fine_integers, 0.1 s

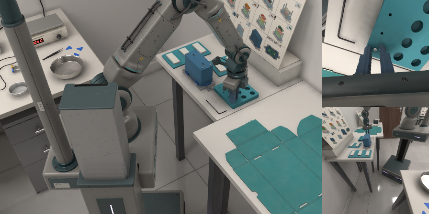R 271 -423 838, -1 -1 -100, 84 -55 0, 14. Base. Camera -835 -232 1899, 71 6 -70, 2 -100 -6
27077,-42331,83829,27572,14945,-153,1406,0,0,0

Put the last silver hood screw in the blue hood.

27074,-42348,83218,27615,14974,-44,1406,3,-1,2
